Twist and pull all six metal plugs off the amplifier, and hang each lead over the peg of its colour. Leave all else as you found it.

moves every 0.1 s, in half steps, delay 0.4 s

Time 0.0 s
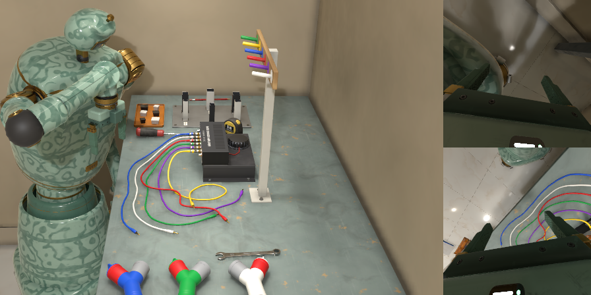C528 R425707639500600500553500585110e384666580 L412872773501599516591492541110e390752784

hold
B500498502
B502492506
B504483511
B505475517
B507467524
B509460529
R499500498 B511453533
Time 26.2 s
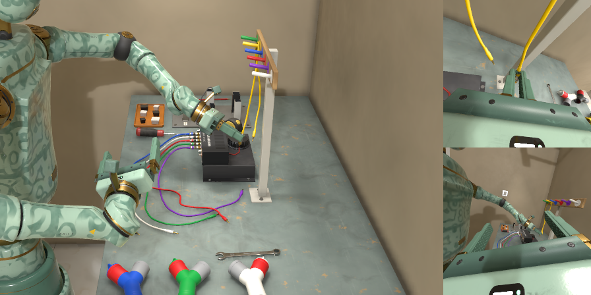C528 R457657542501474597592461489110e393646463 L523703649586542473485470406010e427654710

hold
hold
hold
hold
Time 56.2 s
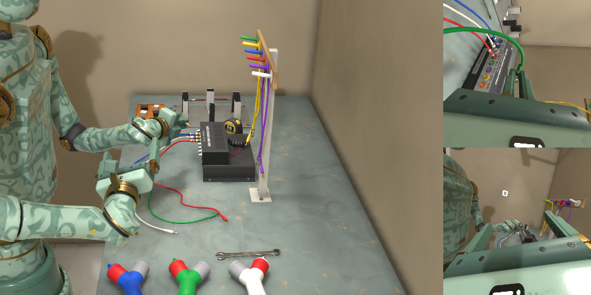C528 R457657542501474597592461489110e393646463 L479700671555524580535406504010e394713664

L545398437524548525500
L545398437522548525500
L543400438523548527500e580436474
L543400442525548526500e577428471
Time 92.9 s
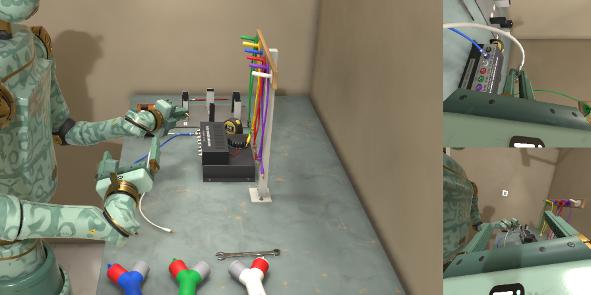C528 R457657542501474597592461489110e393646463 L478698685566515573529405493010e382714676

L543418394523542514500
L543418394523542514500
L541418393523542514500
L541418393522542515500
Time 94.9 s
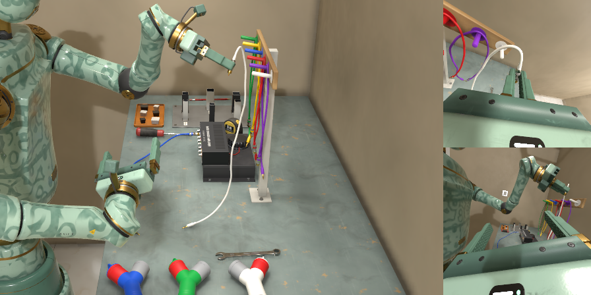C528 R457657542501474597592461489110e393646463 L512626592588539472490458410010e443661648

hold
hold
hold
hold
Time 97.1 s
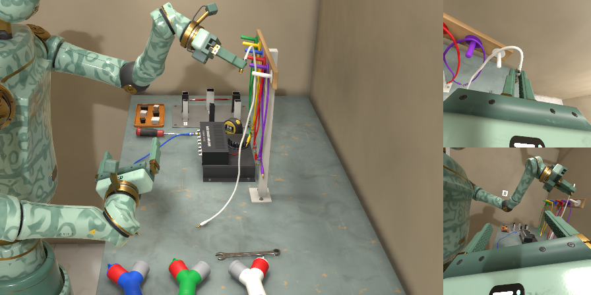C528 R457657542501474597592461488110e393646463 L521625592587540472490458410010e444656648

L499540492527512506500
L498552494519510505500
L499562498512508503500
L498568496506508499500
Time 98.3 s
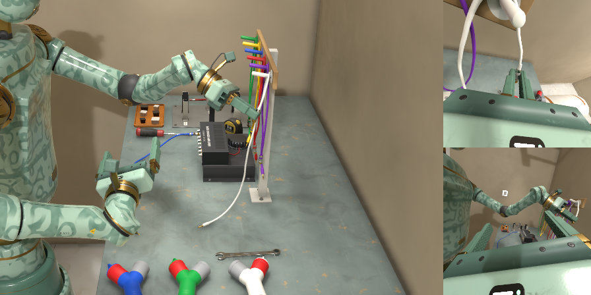C528 R457657542501474597592461489110e393646463 L528659585582541460471469409010e441668653

L498604510499504498500
L496596537506504499500
L497574549509504500500e483522536
L498550546509502500500
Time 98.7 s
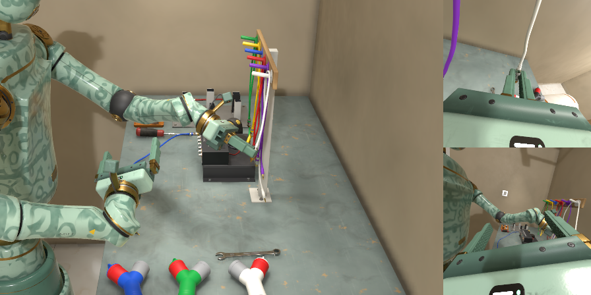C528 R457657542501474597592461489110e393646463 L528682579582533453466462414010e434681653

L499524529
hold
hold
hold
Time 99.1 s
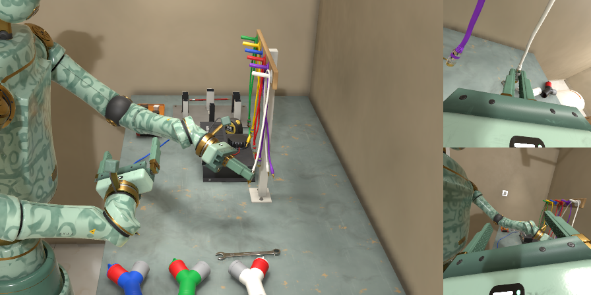C528 R457657542501474597592461489110e393646463 L528700586581534452463465414010e430688659

hold
hold
hold
hold
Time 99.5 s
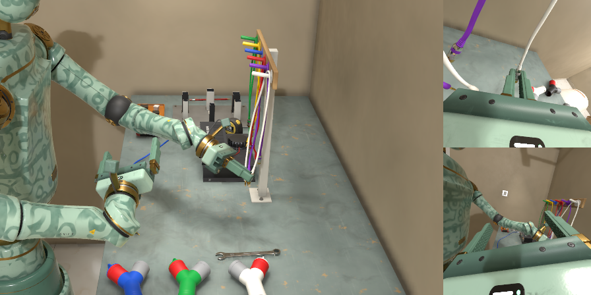C528 R457657542501474597592461489110e393646463 L528702588581535453463467413010e429689661

hold
hold
hold
hold
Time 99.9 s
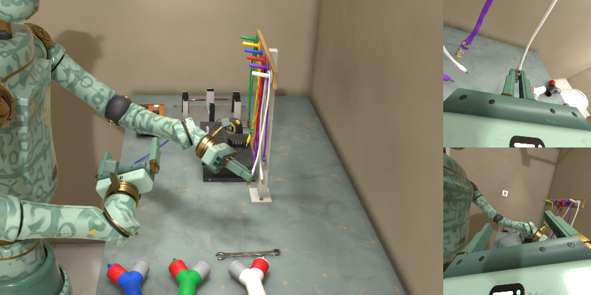C528 R457657542501474597592461489110e393646463 L528702588581535453464467413010e429689661

hold
hold
hold
hold
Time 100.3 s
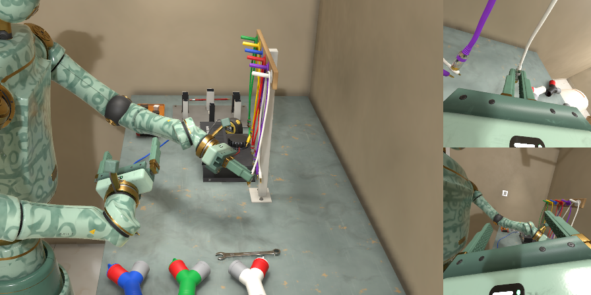C528 R457657542501474597592461489110e393646463 L528702588581535453464467413010e429689661

hold
hold
hold
hold
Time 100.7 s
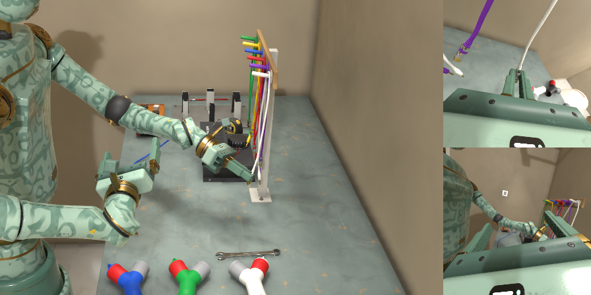C528 R457657542501474597592461489110e393646463 L528702588581535453464467413010e429689661

hold
hold
hold
hold
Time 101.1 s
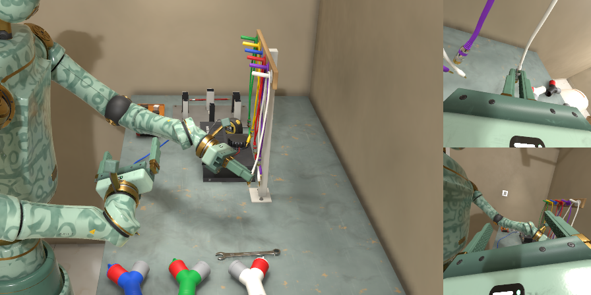C528 R457657542501474597592461489110e393646463 L528702588581535453464467413010e429689661

hold
L500500500500500500517
hold
L498498501
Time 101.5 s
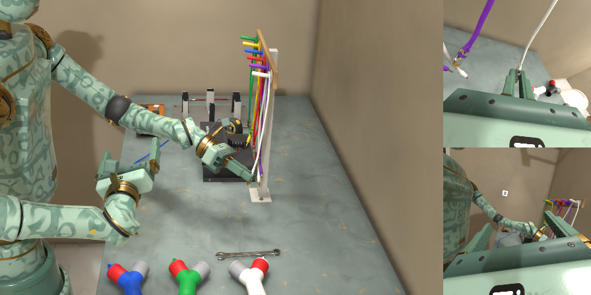C528 R457657542501474597592461489110e393646463 L528702588581535453464467413010e429689661

L482496499496494500500
L462492497487482499500
L437488497477470497500
L418484503470458496500
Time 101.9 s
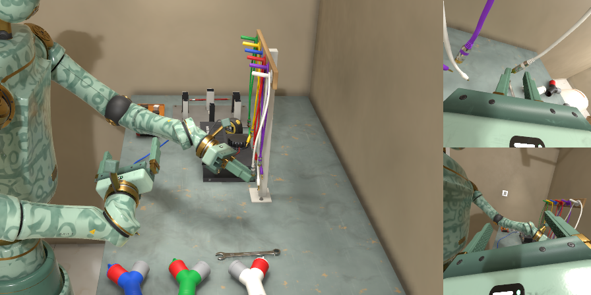C528 R457657542501474597592461489110e393646463 L528702588581535453464467413027e429688661

L420486526467450495500
L433490551465448494500
L451500578465450494500e412538468
L462506599465450495500e437526501
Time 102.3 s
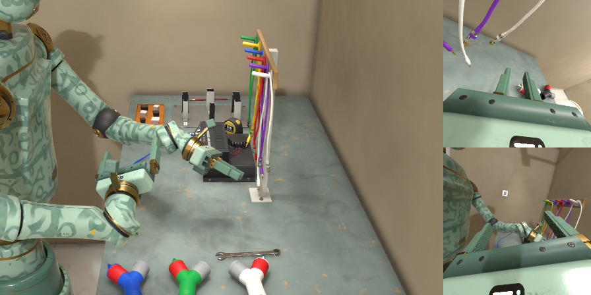C528 R457657542501474597592461489110e393646463 L518700588588529462476457413027e420698657

L469508609465450495500e451520513
L470508611466450493500e456514508
L468508612466450493500e464512507
L468508612465450494500e471510508
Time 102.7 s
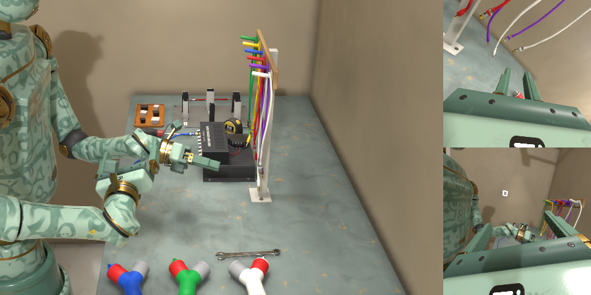C528 R457657542501474597592461489110e393646463 L505699600597520489504436423027e397710645

L468510612465450495500e478506505
L470510611465450495500e484504503
L468510612465450495500e491502504
L467510610465450495500e494502502
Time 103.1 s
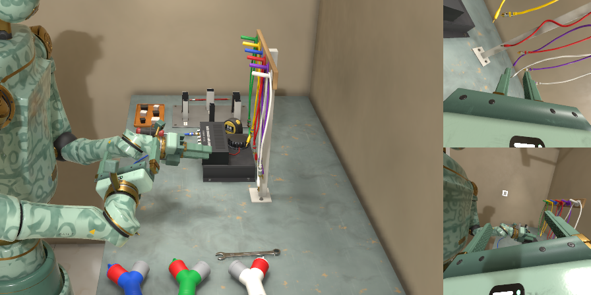C528 R457657542501474597592461489110e393646463 L498701623597517519525419447027e388714648

L467510610465450495500e500500500
L467512610465450495500e504498494
L467510610465450495500e510496493
L466510608465450495500e518496501
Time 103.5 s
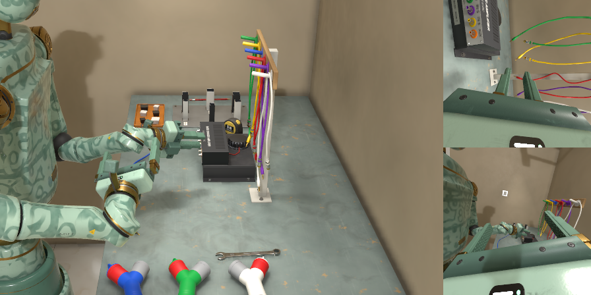C528 R457657542501474597592461489110e393646463 L492703646586523547535408481027e384715650

L467512606465450495500e525494498
L469516605465450495500e532492499
L481528591465452495500e543488492
L494542577466452497500e553482481
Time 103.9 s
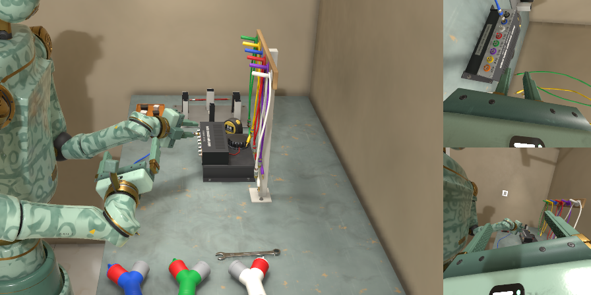C528 R457657542501474597592461489110e393646463 L485705670566535566532407517027e384715650

L506554559466454497500e559476476
L515558544470458496500
L515550529477466497500
L510536518481478497500
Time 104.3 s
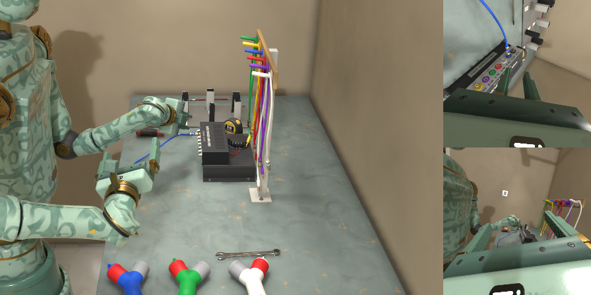C528 R457657542501474597592461489110e393646463 L481710691542551575517414549027e391713650

L507520510488488498500
hold
hold
hold
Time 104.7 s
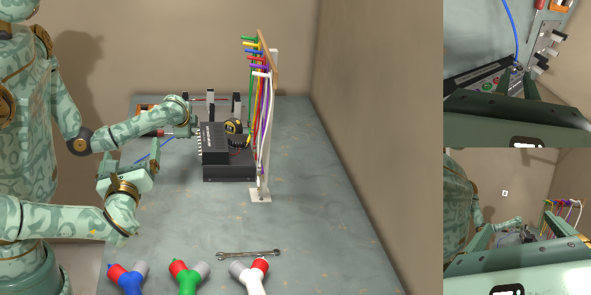C528 R457657542501474597592461488110e393646463 L483721700522565573498426567027e402708646

hold
hold
hold
hold
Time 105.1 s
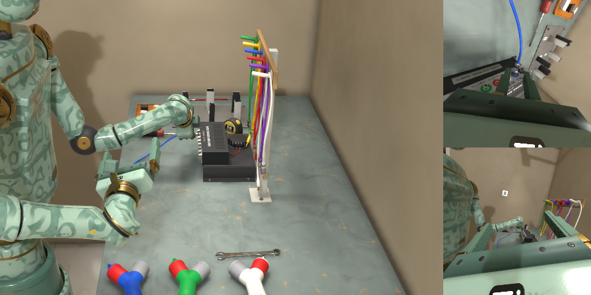C528 R457657542501474597592461489110e393646463 L484723701520567571496428569027e405707646

hold
hold
hold
L502514514
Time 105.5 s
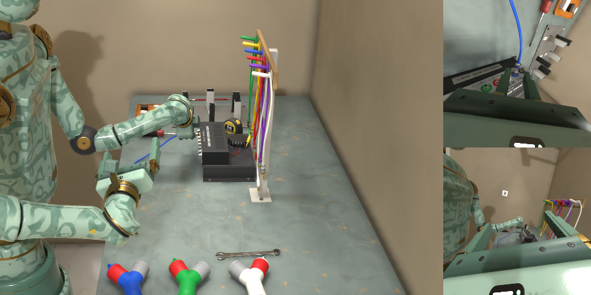C528 R457657542501474597592461489110e393646463 L484723701520567571496428570027e405707646

L506528528
L506528528
L504518518500500500473
L500508509
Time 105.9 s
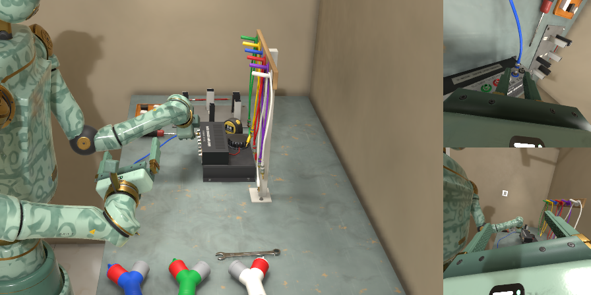C528 R457657542501474597592461489110e393646463 L484723701520567571496428569027e405707646

hold
hold
L500500500496500500500
L497502499477500497500
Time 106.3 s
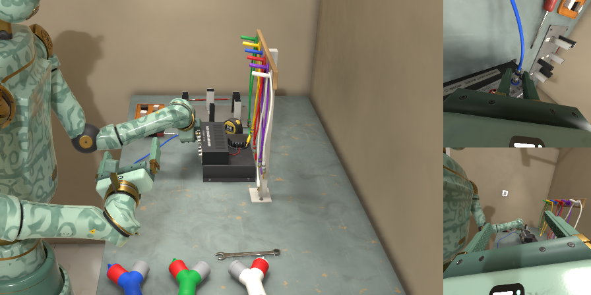C528 R457657542501474597592461489110e393646463 L485728706520567571496428569010e405707650

L493504499455500496500
L492504497445500498500
L490504498454498500500
L489502500499498503500
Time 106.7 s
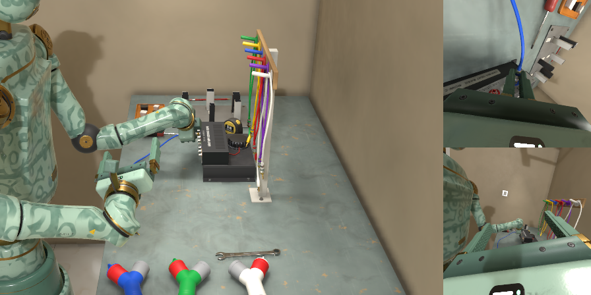C528 R457657542501474597592461489110e393646463 L485728706520569569495430572010e405707650

L491500504546498506500
L491498504570500506500
L491498504573500507500e450530526
L490496502573500507500e465520530
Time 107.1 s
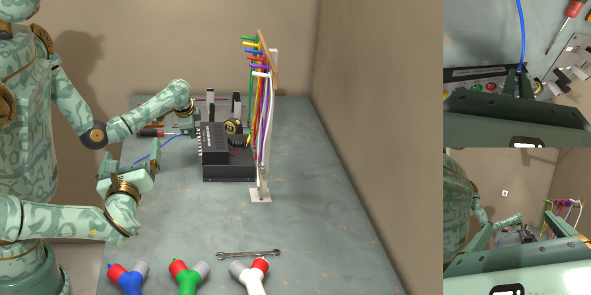C528 R457657542501474597592461488110e393646463 L485728706523588542494458590010e412703648

L490496502563500505500
L489498500512500503500
L489502500459500500500
L488504498431498497500
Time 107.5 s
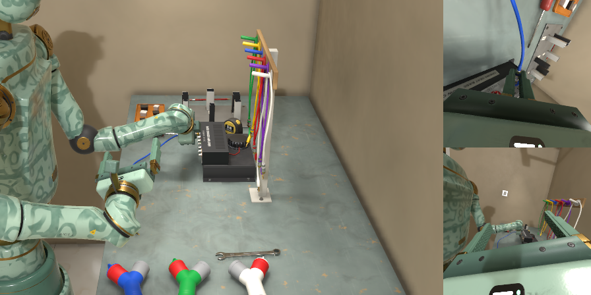C528 R457657542501474597592461489110e393646463 L485728706520557580495419559010e403709651

L488504498427496497500
L488506498427496497500
L492504497439498496500
L496502500489498500500
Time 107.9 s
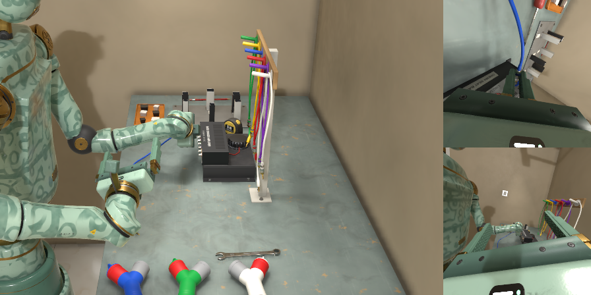C528 R457657542501474597592461489110e393646463 L484728706521559578496421561010e402709652

L497500503544500505500
L496498506570500505500e442536523
L495496504574502505500
L493494503576502504500
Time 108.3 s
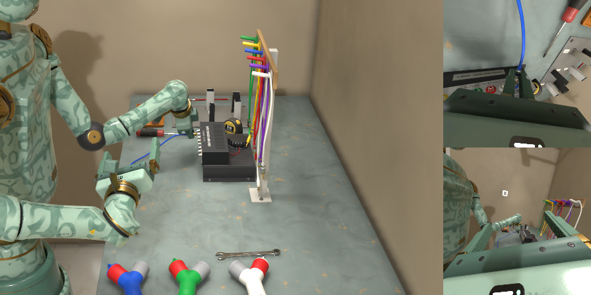C528 R457657542501474597592461489110e393646463 L483728706523587543494457590010e411703647

L489494500571502504500
L482496499545502502500
L475498498
L482498499502500499500
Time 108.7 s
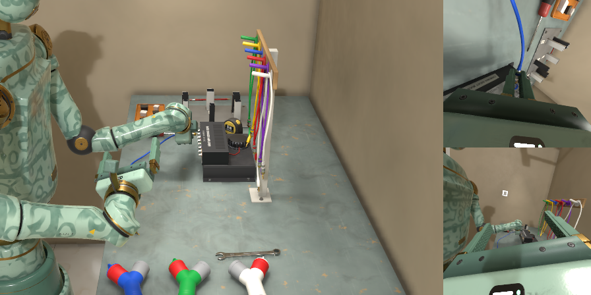C528 R457657542501474597592461489110e393646463 L482728706519558579496420559010e402709650

hold
hold
hold
L498478494507512506500
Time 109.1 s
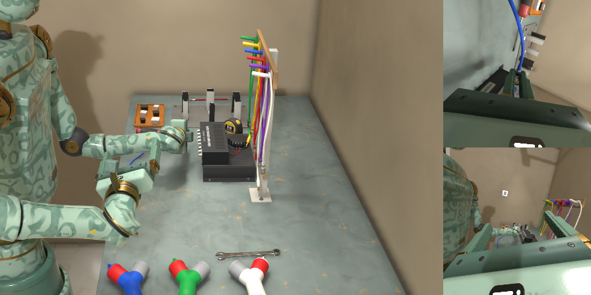C528 R457657542501474597592461489110e393646463 L478728706519535592498407536010e396712653

L496454486514524511500
L495432478520536515500e452516536
L496418471524544520500e448516551
L498410466527548523500e452510560
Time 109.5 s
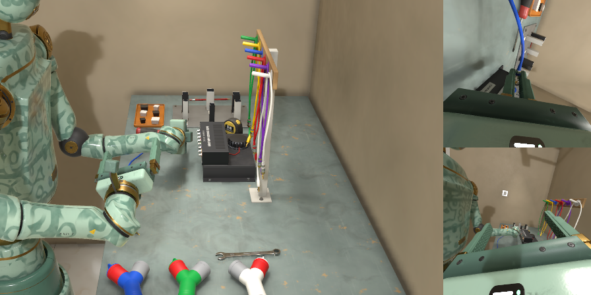C528 R457657542501474597592461489110e393646463 L478727706519535592498407536010e395712653

L501408462528548525500
L508406457527550523500
L516404452527550523500
L526402445527550523500
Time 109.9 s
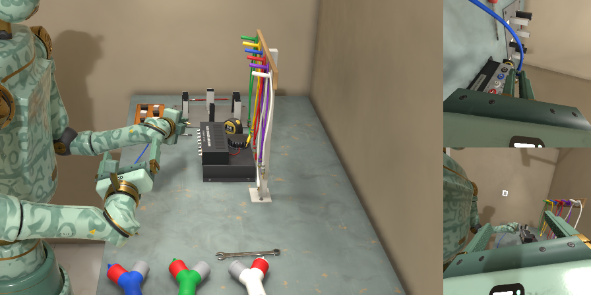C528 R457657542501474597592461489110e393646463 L477712700541525587519404519010e386715659

L534400437527550523500e543482549
L541398428527550523500e566476537
L547398423526552524500
L550396419526552524500
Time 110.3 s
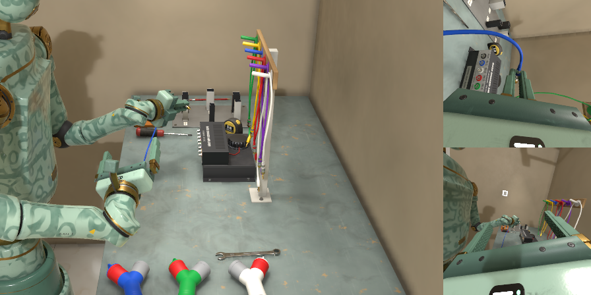C528 R457657542501474597592461489110e393646463 L479693690567519572538408489010e381715671

L551394417526552524500
L551394417526552524500
L551396417526552524500
L548396416526552524500
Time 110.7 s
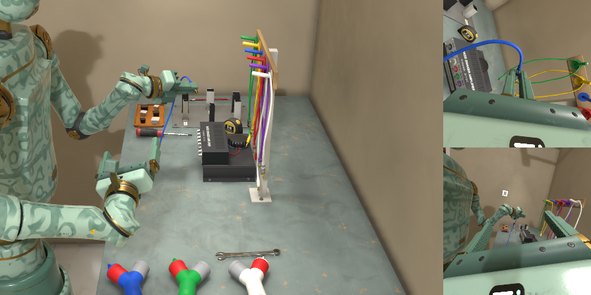C528 R457657542501474597592461489110e393646463 L488672674586521547543421456010e394710678

L548396416526552524500
L546400419525550522500
L538410427522546521500
L528430444517534514500
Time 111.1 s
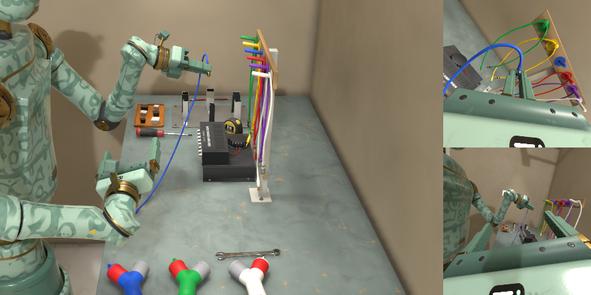C528 R457657542501474597592461488110e393646463 L498650657594530518534440427010e417699672

L518452462510522509500
L507474482504512505500
hold
hold
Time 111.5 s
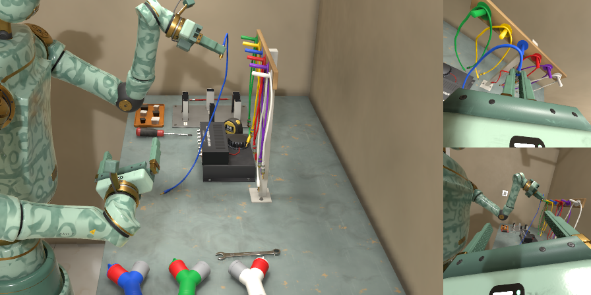C528 R457657542501474597592461488110e393646463 L507631641590544494514459410010e437677661

L500498500
hold
hold
hold
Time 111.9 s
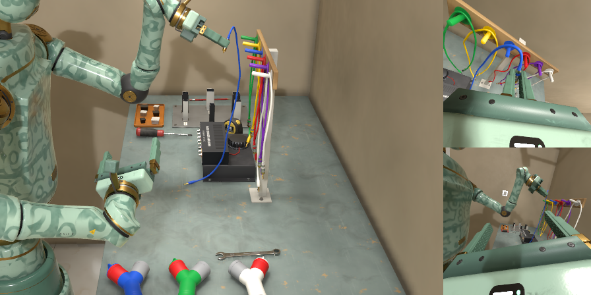C528 R457657542501474597592461489110e393646463 L509627637588547489509462408010e441669658

hold
hold
hold
hold
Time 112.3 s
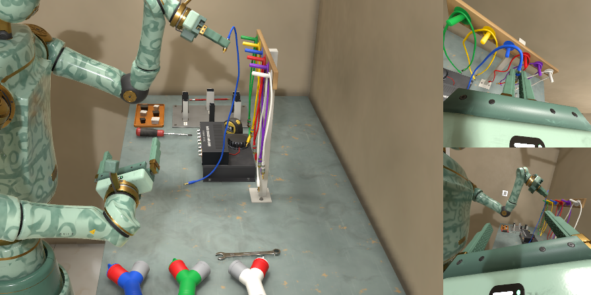C528 R457657542501474597592461489110e393646463 L509627637588547489509462408010e441668658

hold
hold
L517496499
L538494497
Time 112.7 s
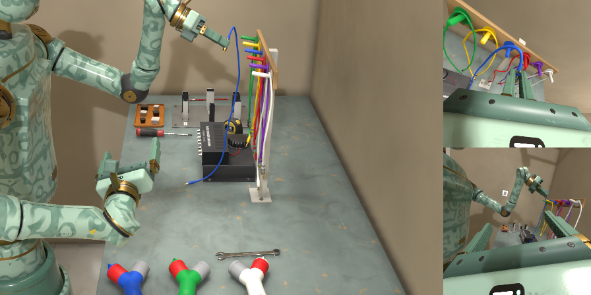C528 R457657542501474597592461489110e393646463 L509627637588547489509462408010e441668658

L554494498
L561496500502502499500
L557502501509502500500
L546508500514504503500
L524516500524508505500
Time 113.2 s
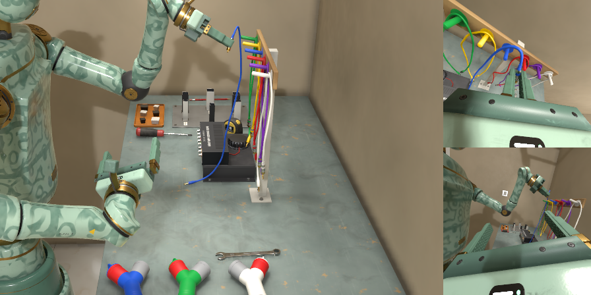C528 R457657542501474597592461488110e393646463 L515626637587547489509462408010e442665660

L506524499530510509500
L499540498527510506500
L497554499519510503500
L497566499512508502500
